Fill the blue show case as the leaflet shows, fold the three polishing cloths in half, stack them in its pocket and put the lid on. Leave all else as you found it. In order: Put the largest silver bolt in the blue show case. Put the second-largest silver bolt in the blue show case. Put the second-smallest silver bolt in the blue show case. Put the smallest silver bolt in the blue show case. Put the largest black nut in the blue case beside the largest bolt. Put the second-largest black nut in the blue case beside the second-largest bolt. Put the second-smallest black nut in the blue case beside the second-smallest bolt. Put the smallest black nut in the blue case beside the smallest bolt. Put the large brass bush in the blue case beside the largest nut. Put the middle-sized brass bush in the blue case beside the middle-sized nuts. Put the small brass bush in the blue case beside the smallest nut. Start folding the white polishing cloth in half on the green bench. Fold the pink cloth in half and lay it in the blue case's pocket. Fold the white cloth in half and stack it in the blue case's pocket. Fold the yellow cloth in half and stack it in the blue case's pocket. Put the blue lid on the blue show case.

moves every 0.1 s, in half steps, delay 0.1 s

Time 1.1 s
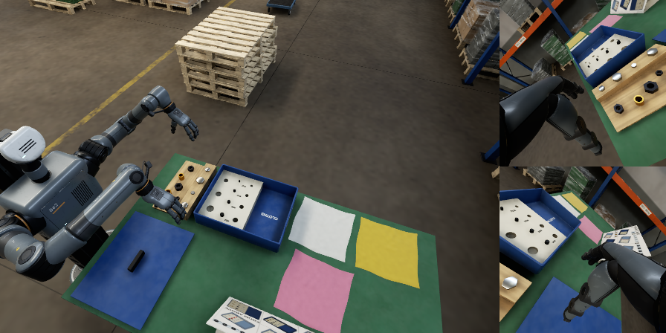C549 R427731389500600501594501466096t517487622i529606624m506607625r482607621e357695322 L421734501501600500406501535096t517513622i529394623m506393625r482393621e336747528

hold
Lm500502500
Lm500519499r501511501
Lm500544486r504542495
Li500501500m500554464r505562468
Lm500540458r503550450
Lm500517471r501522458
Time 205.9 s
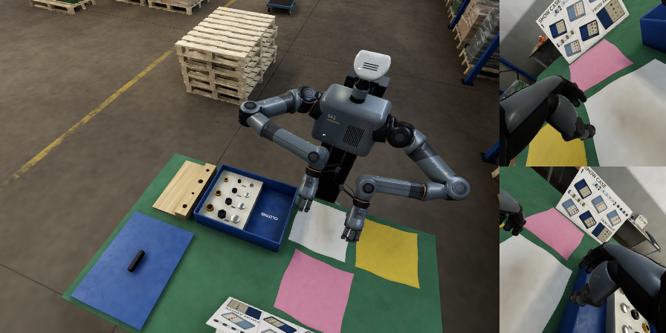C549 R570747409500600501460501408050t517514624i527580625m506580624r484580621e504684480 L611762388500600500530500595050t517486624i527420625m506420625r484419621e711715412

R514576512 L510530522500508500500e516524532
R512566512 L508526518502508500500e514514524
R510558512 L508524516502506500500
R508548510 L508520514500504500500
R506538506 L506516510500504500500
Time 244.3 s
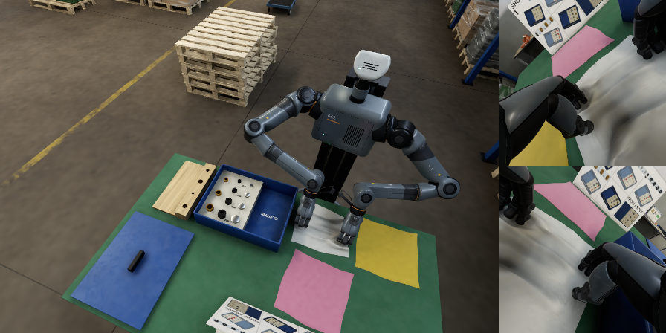C549 R574782411503600507461507408037t516521624i526577626m506573624r485573621e509702474 L614781393502600506539494592038t517479624i526423626m506427624r485427621e713726422

R506506514i499494499 L506506512i499507499
R506504512i499493499 L506506510i499507499
R506504512 L506504510i499508499
R504504512i499494499 L506504510
R504504510 L506504510i499506499
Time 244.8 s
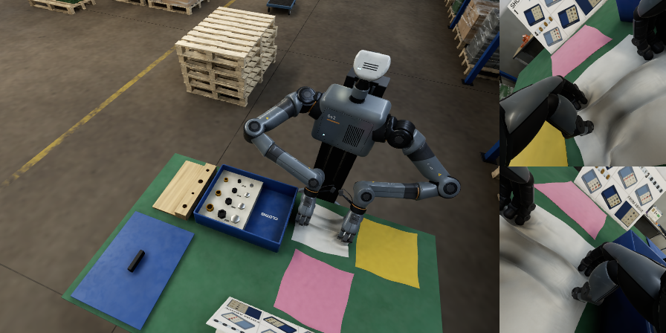C549 R575782413504600507461508408035t516521624i526572625m506572624r485573621e509702475 L615781395502600506539494592036t517479624i526427625m506428624r485427621e714726423

R504504510i500497500 L506504510
R504504512 L504504510
R504504510i500501500m500499500 L504504510i500502500
R504506510 L504504510i500499500
R504506512 L506506510i500496501
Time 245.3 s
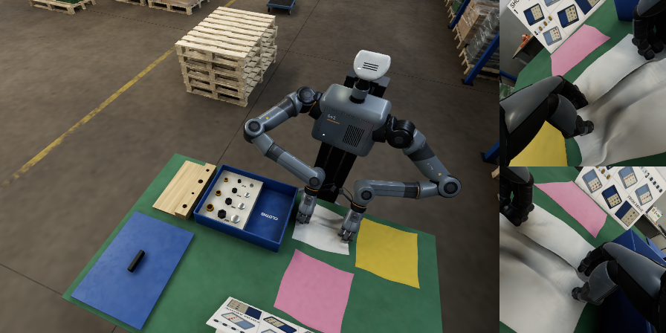C549 R576782415503600507461508408034t516521624i526571625m506573624r485573621e509702475 L615781397502600506539493592034t517479624i525432624m506426624r485427621e715726424

R506504512i500499500 L506506510
R506506512 L506506512i500497500m500503500
R504506512 L506506512
R504504512 L504506510
R504506512 L504506510m500499500
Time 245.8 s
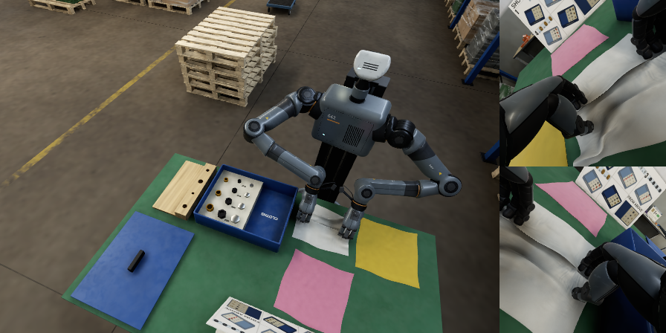C549 R577782417503600507461508408035t516521624i526573625m506573624r485573621e509702475 L616781399502600506539494592036t517479624i526425625m506428624r485427621e716726425

R504506512 L504506512i500504500
R504506512i500496500 L506506512i500505500
L504506510i499506500
Ri499494500 Li499508499m500501500
R502506506i499493499 L502506504i499509499
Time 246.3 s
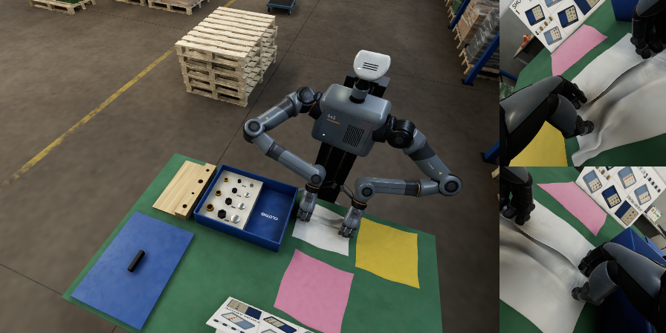C549 R578782418503600507461507408037t516521624i526576625m506573624r485573621e509702475 L617781401502600506539494592038t517479624i526423625m506427625r485427621e717726426

Ri499492499 Li499509499
Ri499492499 Li499508499
Ri499492499
hold
hold
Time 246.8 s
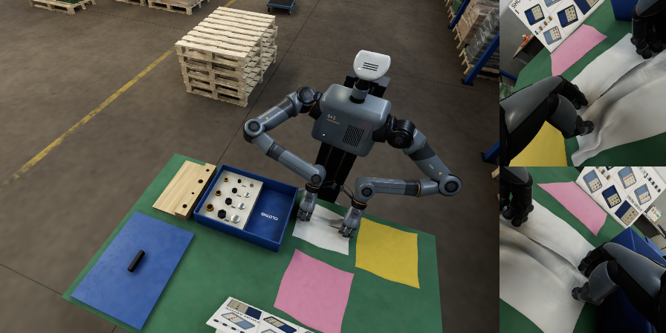C549 R578782418503600507461508408035t516521624i526573625m506572624r485573621e509702475 L617781401502600506539494592034t517479624i526431624m506427624r485427621e717726426

Li500501500
hold
R500506502 L500504500i500499500
R498506498m500501501 L500506496
R498506496i500495499 L498506492i500498500
R496506494 L496506490i500497501
R496506492i500498499m500502500 L496506488i500496501
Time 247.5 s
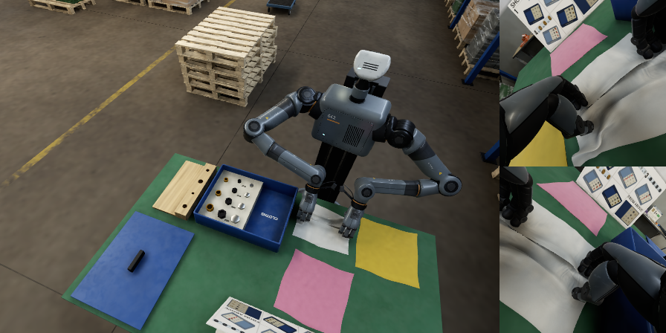C549 R577782418503600507461508408033t516521624i526570624m506571625r485573621e509702475 L617781400502600506539493592032t517479624i525432624m506429624r485427621e716726425

R496506490 L496504486i501494501m500497501
R494504488i500501500m500504501 L496506486i501492501
R494504488i500504501m500505502 L496506486i501491501m500496501
R494506488i500505501m500506502 L496506484i501490502m500495502
R494506486i501506501 L494506484i501490502m500495502
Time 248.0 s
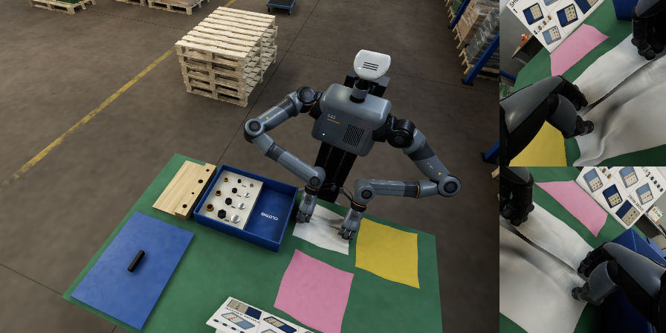C549 R577782416503600508461509408031t516521624i525567623m506570624r485573621e509702475 L616781398502600507539493592032t517479624i525432624m506430624r485427621e715726424

R492506484i501507501m500507502 L494506484i501490502m500495502
R492506484i501507502m500508502 L496508482i501490501
R492508484i501508502 L496508482m500495501
R492508484m500508502 L496508482i501490501
R490508484i501509502 L494508482m500494501
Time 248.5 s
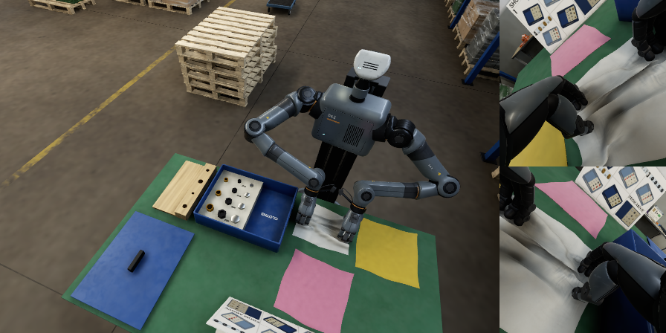C549 R576782413504600508461508408032t516521624i525568624m506571624r485573621e510702474 L615781396502600506539493592034t517479624i526429624m506429624r485427621e714727423

R490508484i501510501 L494506482i501491501
R490508482i501510501 L494508482
R490508484i501511501m500506502 L494508484
R492506484 L496508484m500497501
R490508484i501509501 L494508482
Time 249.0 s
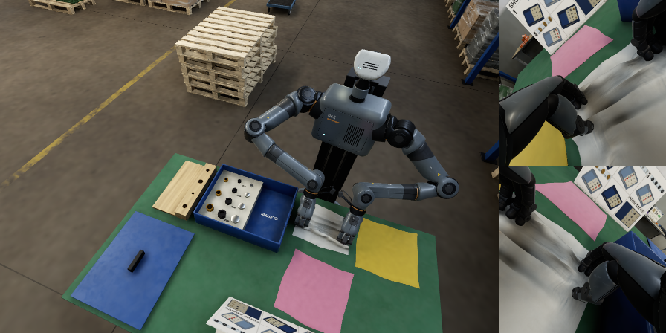C549 R575782411504600507462508408035t516521624i526571624m506573624r485573621e510701474 L613781393502600506539493592036t517479624i526427625m506426625r485427621e713727422

R492508486i501507501 L496508484
Li501493501m500498501
hold
hold
Ri501506501m500504501 Li501494501m500498501
R496510496498500500500 L500508494500500500500
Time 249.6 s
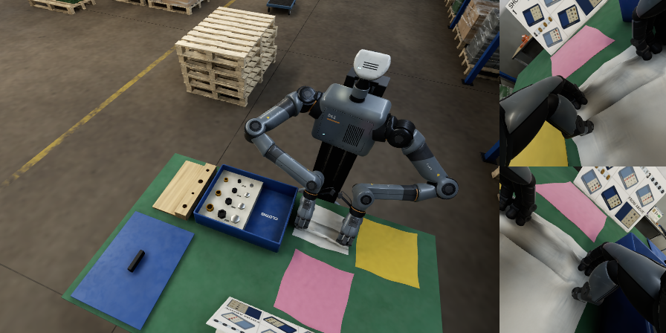C549 R574782409504600507462508408036t516521624i526574625m506574625r485573621e510701473 L613781391502600506539493592036t517479624i526427625m506427625r485427621e712727421

R496510496496500502500i500505501 L500510494498500500500
R496508498498500502500 L500510496496498500500m500498501
R496508498498500502500m500503501 L500510496496498502500
R496510498496502502500m500502501 L502510496496500502500
R498510498496502502500i500504500 L502510498
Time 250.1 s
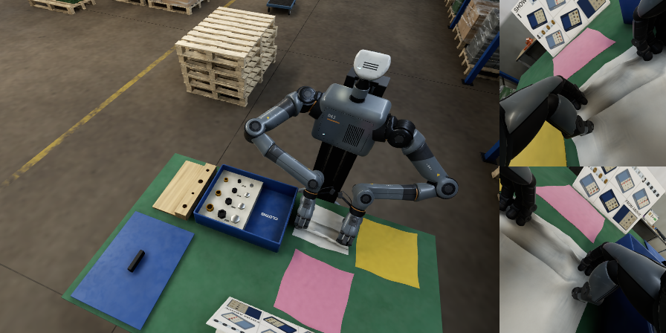C549 R574782409502600503462504408037t516521624i526574625m506574625r485573621e510702474 L613781391500600502539498592035t517479624i526427625m506428625r485427621e713728422

R498508498498500502500 L502508498498500500500
R498508498498500502500i500503500m500501501 L500510498498500500500i500495501
L500510496498498500500
R498508500i500501500 L500508496
Ri500498500m500501500 L500508496i500496500
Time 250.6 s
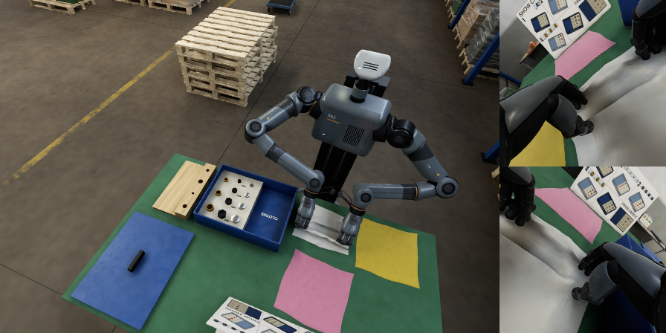C549 R574782409500600500461500408038t516521624i526577625m506574625r485573621e510702474 L613781391499600499539501592036t516479624i526426625m506427625r485427621e714728424

Rt501500500i500496500 Lm500499500
hold
Ri500496499m500501500 Li500497500
Ri500495499m500500499 Lt501500500
Rm500499500 Li500498500
R498508498i500497499m500499500
Ri500498500
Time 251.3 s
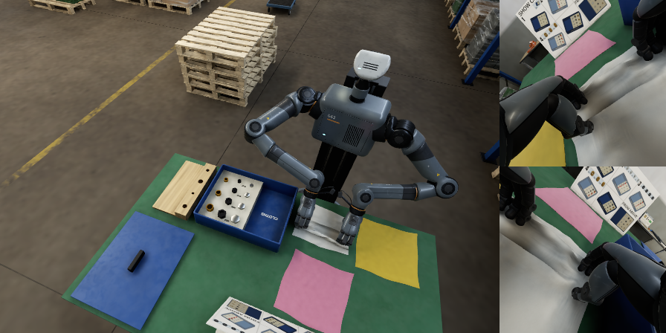C549 R574783409500600500461500408035t517521624i526572625m506574624r485573621e510702474 L613781391499600500539501592036t516479624i526426625m506427625r485427621e714728424

Ri500499500 Li500499500
Rt501497499i500505500m500503500r500503500 Lt501504500i500495500m500495500r500496500
Rt501495499i501506500m500504500 Lt501511500i501489500m500489500r499491500
Rt501495500i501506500m500505500 Lt501516500i501484500m500484500r499489500
Rt501495501i501506501m500505501 Lt501516500i501484500m500485500
Rt501495501i501506501 Lt501511500i501487500m500488500
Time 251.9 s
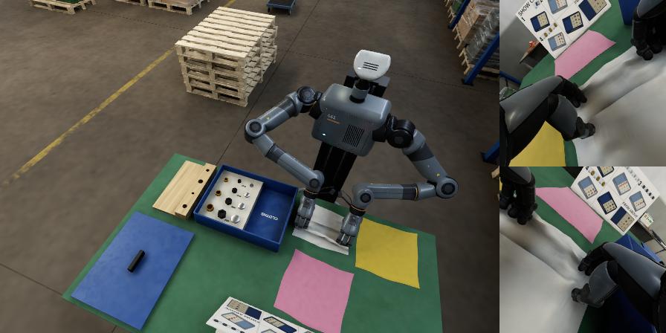C549 R574783409500600500461500408039t517519623i526573624m506575624r485576621e510702474 L613781391499600500539501592052t517487624i527419625m506419624r484419621e714728424

R498508498m500504501 L500508496t500506499i501492499
Rt500495501 Lt500500499m500496500r500501500
R498508500i500505501 Lt500486499i499507500m500504500
Rt500495501 Lt501471497i499517500m500509500
R498508500 L500508498t502460492i498523499m500513499
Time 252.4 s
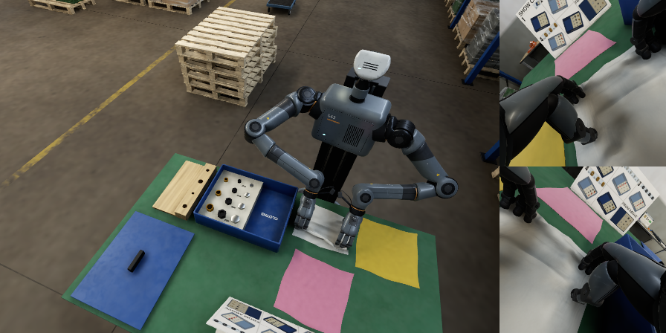C549 R574783409500600500461500408043t517518623i526577625m506577624r485576621e510702474 L613782391499600499539501592066t517492623i528409624m506410624r484416621e713728424

Lt502472494m500512499r500504500
Rt500494500 Lt500491498i499514499m500510500r501509500
R500506502i500503500m500501501 L504510502t499506503i499509499r501511500
Lt499509504i500506500m500504501r501510499
Rt499496500i500502500 Lt499509504i500504500
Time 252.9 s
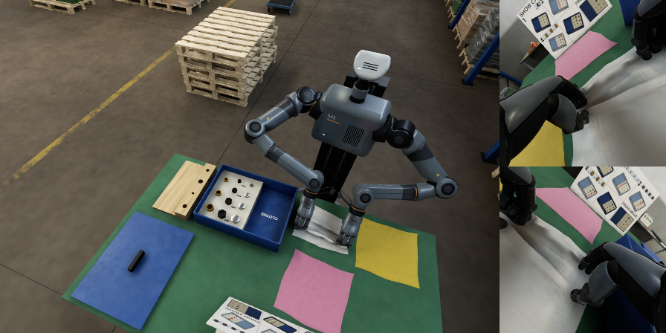C549 R574782409501600500461500408046t517516624i526577625m506578625r485576621e510702474 L612782391498600499539502592017t518459619i526426624m506427623r485425621e713728424

Rt500504500i500497500m500499500r500496500 Lt499506502r500504500
Rt500513499i499492499m500497499 Lt499505501m500501500
Rt501520497i499488498m500495499 Li500503500r500502500
R498506500t501521496i499489498m500494499r500498500 Lt500503501
Rt501513497m500495499r500496500 Lt500503501i500503500
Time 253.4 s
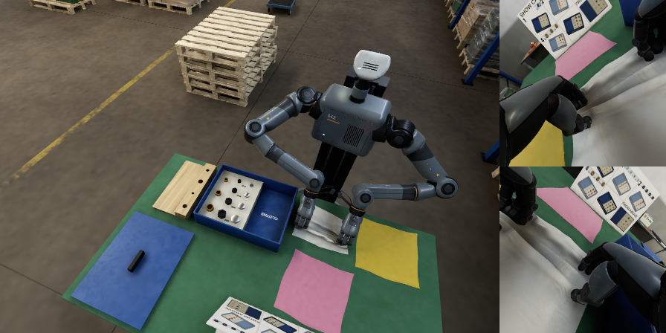C549 R574783409501600500461501408037t517521623i526572624m506576624r485573621e510702474 L612781391498600499539502592027t517469622i526425625m506428624r486432621e714728424

Rt500502500i500498500m500496500r500494500
Rt499496502i500500501 Lt500503501i500502500
Rt499495502i500501501r500496500
hold
Rt500497501m500498501r500497500
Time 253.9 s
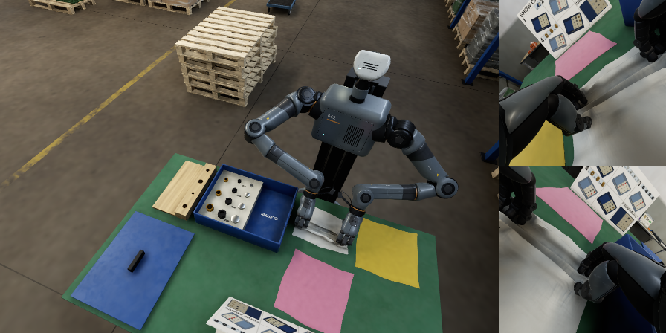C549 R574783409500600500461500408022t517531622i525566624m506571624r486566621e510702474 L612781391498600499539502592027t517470623i526425625m506429624r486433621e714728424

hold
Rt500501500i500498500m500497500 L504510502t500499500i500505499m500501500
Rt500505499i500496499m500496499 L504508502t500495499i499507499m500502500
R500506502t500506499r500499500
Ri500497500 Lt501495499m500502500r500501500
Rm500498500r500498500 Li499508499m500502500
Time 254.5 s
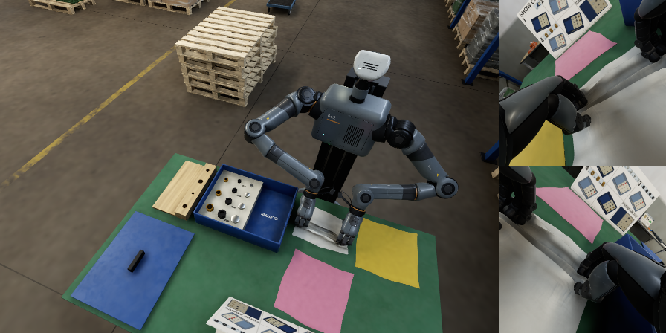C549 R574783409500600500461501408017t517531622i525563623m506567624r486563621e510702474 L613781391498600499539502592021t517466622i526426625m506430624r486433621e714728424

Rt501505499i500498500m500498500 L502506502t500497499r500502500
Ri500497500m500498500r500498500 Lm500502500
Rt500504499m500498500r500498500 L502508502i499507499r500502500
Ri500498500 Lt500499500
Rt500502500i500498500m500498500r500498500
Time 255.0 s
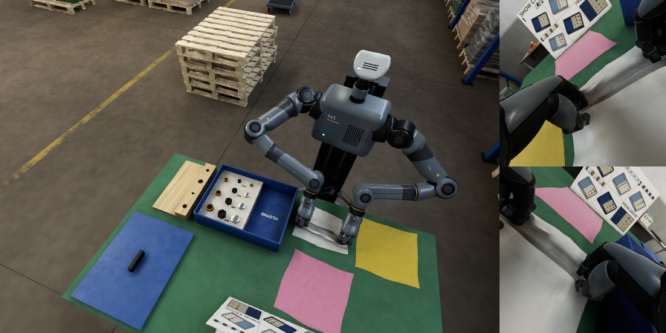C549 R574783409500600500461500408009t517537621i525560624m506563624r486560621e510702474 L613781391499600499539502592015t517463621i526430624m506433624r486436621e713728424

Rt500502500 Lt500499500m500501500
Rt500502500i500497499r500498500 Lt500499500r500501500
Rt500502499m500499500 Li499507499
Ri500497499m500498500r500498500 Lt500499500m500501500
Rt500502500 L504506504t500499500r500501500
Lt500499500m500501500
R500506502i500498500 Lt500499500m500501500
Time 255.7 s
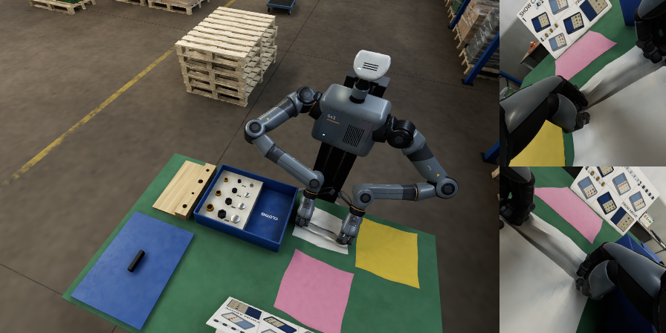C549 R574783409500600500461500408004t517539621i525558623m506561624r487557621e510702474 L613781391499600499539502592012t518461621i525431624m506434624r486437621e714728424

Rt500502500i500498500 L502508502t500499500i500506499m500501500r500501500
Rm500498500r500499500 Lt500499500m500501500
Ri500497500r500498500 Lt500499500m500501500r500501500
Rt500502499m500498500 L502506502t500499500i500506499r500501500
R500504504 Lt500499500m500501500
Rt500503499i500497499m500498500r500499500 Lt500499500r500501500
Rm500499500 Lt500499500i500506499m500501500
Lr500501500
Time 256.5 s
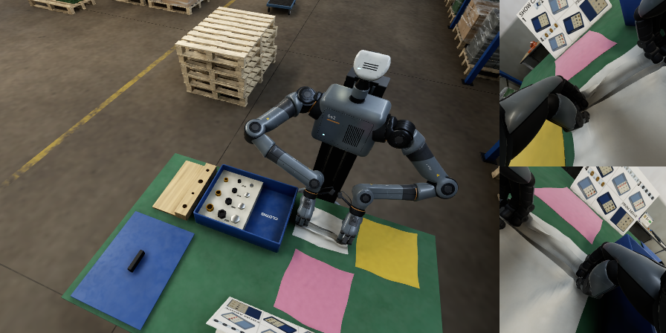C549 R574783409500600500461500408000t517541621i524557624m506558624r487555621e510702474 L613781391499600499539501592008t518459621i525434624m506436624r486439621e713728424

Ri500496499m500499500r500499500 Lt500499500m500501500
Lm500502500r500501500
Lt500498500i500506499
Lr500501500
Lr500501500
Lt500498499i499507498m500502499r500502500
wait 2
Li500505499
R500504504 L502504504
R500502504 L504502504
